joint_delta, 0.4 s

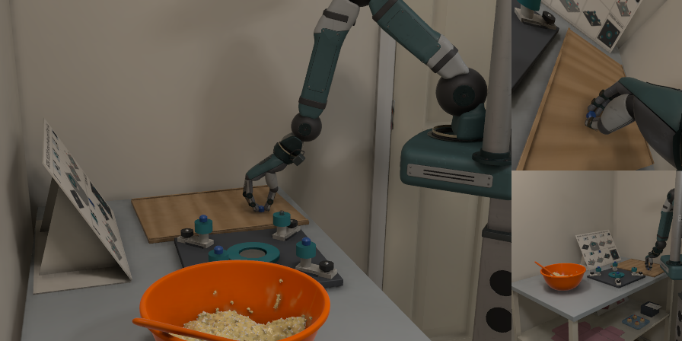R joints -20 39 128 -23 0, 497 178 31, -1 0 -100, 94 34 -1, 12, tips 15 32 124, 24 58 126, 7 59 126. Torso joints 712. Base. Camera -313 1590 606, 48 -83 -28, -86 -50 0

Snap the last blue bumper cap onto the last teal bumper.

R473403532569500488t501506499i499496499m500499499 B500500500
